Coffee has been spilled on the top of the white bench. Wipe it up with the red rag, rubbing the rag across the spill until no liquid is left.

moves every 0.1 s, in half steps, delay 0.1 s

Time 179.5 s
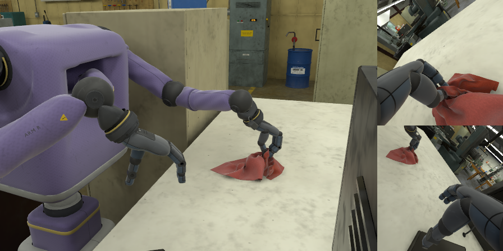C520 R481579397500600500599500517083t517489604i526592607m507592607e394564368 L563613498500600500403500474000t517473604i526464604m507464604e483574544

L535520569500476500500
L525518553501482498500
L514512534501488498500
L506506518
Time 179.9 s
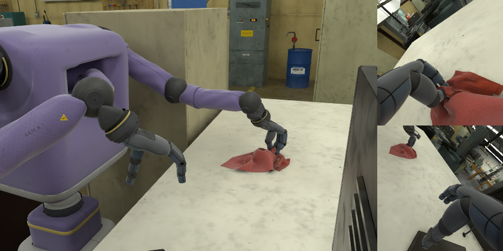C520 R481579397500600500599500517083t517489604i526592607m507592607e394564368 L570617511500600500409500459000t517473604i526464604m507464604e485571545

L501502506500498500500
hold
hold
hold
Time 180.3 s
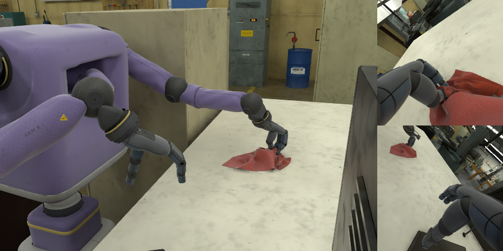C520 R481579397500600500599500517083t517489604i526592607m507592607e394564368 L571618512500600500410500457000t517473604i526464604m507464604e485570545

hold
L495496503
hold
hold
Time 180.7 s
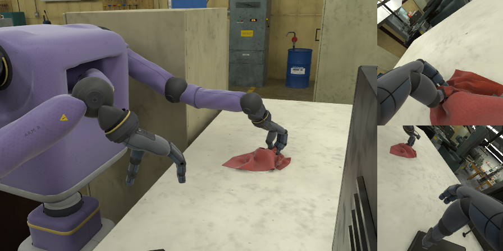C520 R481579397500600500599500517083t517489604i526592607m507592607e394564368 L571618512500600500410500457000t517473604i526464604m507464604e485571545

hold
hold
hold
L496496502
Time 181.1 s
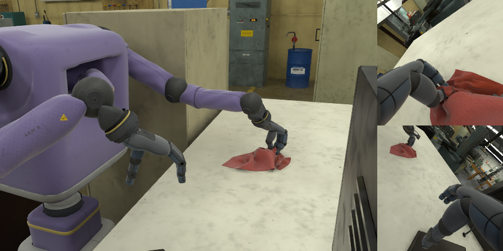C520 R481579397500600500599500517083t517489604i526592607m507592607e394564368 L571618512500600500410500457000t517473604i526464604m507464604e485571545

hold
hold
Lt504471487
L499496502t502481494i500505495m500497500
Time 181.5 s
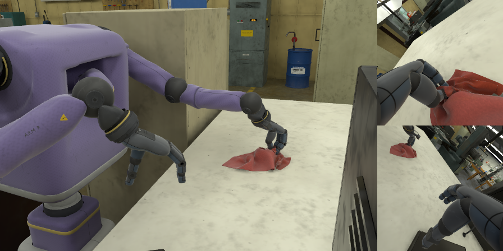C520 R481579397500600500599500517083t517489604i526592607m507592607e394564368 L570618512500600500410500457000t517473604i526464604m507464604e485571546

L499494502t500506502i500478504m500474505
L497490500t500525502i500457503m500459503
L496486502t500530501i500460501m500456500
L496484502t500533498i500473498m500466496
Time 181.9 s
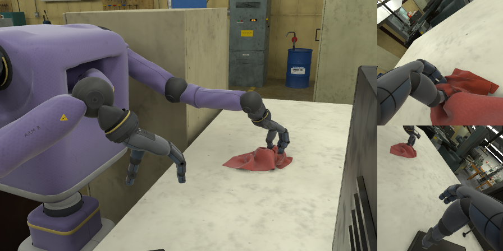C520 R481579397500600500599500517083t517489604i526592607m507592607e394564368 L570617512500600500410500457031t517483607i526436609m507436609e485571545

L495476496i500488498m500478495
L493466489t500507499m500488497e507486501
L489452481t500498501m500497500
L489438476t500496501m500502501
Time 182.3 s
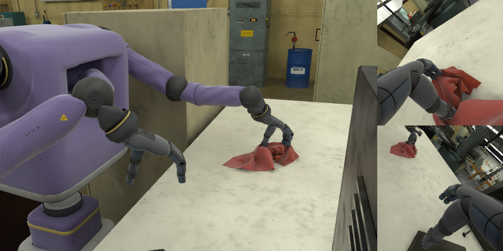C520 R481579397500600500599500517083t517489604i526592607m507592607e394564368 L570611510500600501410500457077t517507605i526414606m507414606e486570546

L485426468m500503501
L485420465
L486422466
L487434472
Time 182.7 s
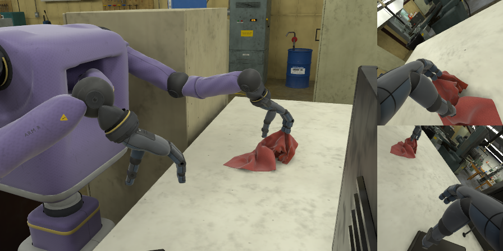C520 R481579397500600500599500517083t517489604i526592607m507592607e394564369 L567596503500600500410501457071t517503606i526417607m507417607e488566544

L489452481
L493468489
hold
L497494500
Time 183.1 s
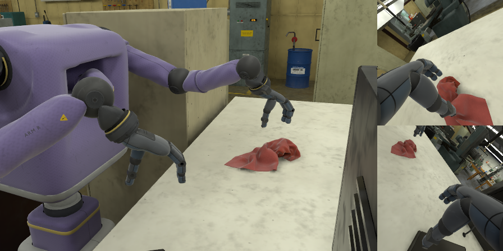C520 R481579397500600500599500517083t517489604i526592607m507592607e394564368 L565587499500600500410501457071t517503606i526417607m507417607e489561540

hold
hold
hold
hold
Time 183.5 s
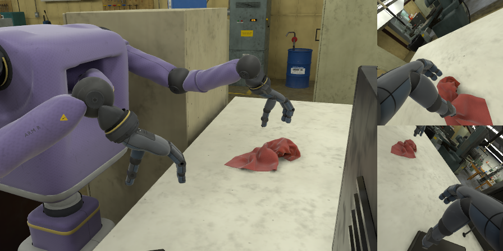C520 R481579397500600500599500517083t517489604i526592607m507592607e394564369 L565587499500600501410500457071t517503606i526417607m507417607e489561540

hold
hold
hold
hold
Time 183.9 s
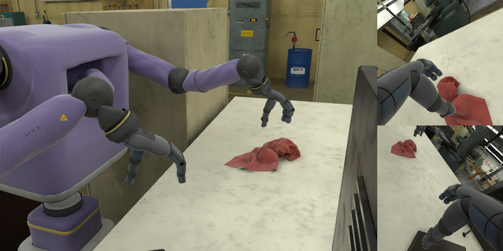C520 R481579397500600500599500517083t517489604i526592607m507592607e394564368 L565587499500600500410500457071t517503606i526417607m507417607e489561540

hold
hold
hold
hold
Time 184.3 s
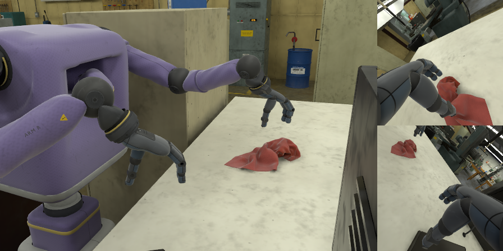C520 R481579397500600500599500517083t517489604i526592607m507592607e394564368 L565587499500600500410500457071t517503606i526417607m507417607e489561540

hold
hold
hold
hold
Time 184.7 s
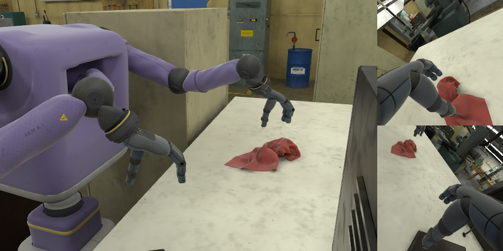C520 R481579397500600500599500517083t517489604i526592607m507592607e394564368 L565587499500600500410500457071t517503606i526417607m507417607e489561540

done
